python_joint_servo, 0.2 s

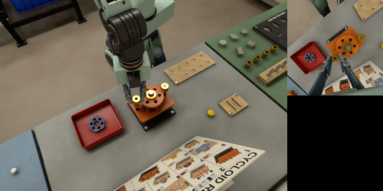R joints 98 36 62 118 -42 51 -155, 306 -310 151, 0 -1 -100, 59 80 -1, 27. Torso joints 422. Base. Camera 566 -515 682, -39 36 -85, 73 69 -4
arm.servo_j([1.713, 0.624, 1.089, 2.065, -0.733, 0.898, -2.710])
arm.gripper.move(0.027)
torso.move(0.422)
base.move(0.000, 0.000, 0.000)

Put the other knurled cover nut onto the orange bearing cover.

arm.servo_j([1.704, 0.632, 1.078, 2.069, -0.745, 0.888, -2.706])
arm.gripper.move(0.001)
